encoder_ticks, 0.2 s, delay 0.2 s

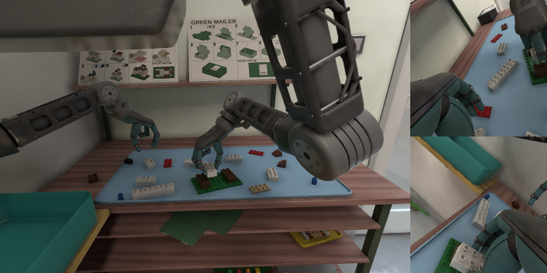R joints -7 26 -9 105 61 -89 -83, 353 -211 73, 1 -1 -100, -14 99 -1, 27, tips 15 24 124, 24 65 126, 6 66 125, -10 43 56. L joints 8 15 -37 108 21 -68 -7, 431 3 127, 0 0 -100, -67 74 0, 43, tips 15 -18 124, 24 -76 126, 6 -76 125, -10 -40 66. Torso joints 479. Base. Camera -257 -168 399, 94 -5 -34, -7 -100 -3
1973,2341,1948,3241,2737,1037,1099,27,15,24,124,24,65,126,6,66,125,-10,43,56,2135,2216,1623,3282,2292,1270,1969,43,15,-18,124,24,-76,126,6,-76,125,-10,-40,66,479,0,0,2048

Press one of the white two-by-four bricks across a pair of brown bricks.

2004,2325,1903,3217,2727,1013,1053,12,17,39,120,23,55,123,6,61,123,-10,42,56,2135,2216,1622,3282,2293,1270,1969,43,15,-18,124,24,-76,125,6,-76,125,-10,-40,66,479,0,0,2048
